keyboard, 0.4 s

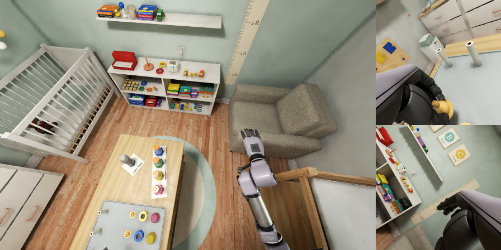R 315 637 248, 30 82 49, -19 -45 87, 96, tips 15 -12 123, 26 105 124, 5 106 125, -16 106 122, -40 102 103. L -411 936 -341, 0 100 0, 76 0 65, 19, tips 15 -29 124, 22 -63 125, 5 -62 125, -11 -40 60, -27 -38 55. Base. Camera 1800, 0 87 49, 100 0 0

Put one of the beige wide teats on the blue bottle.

L> a10 r30 w54 e8 x15 ring 0 -1 -2 little 0 -1 -2
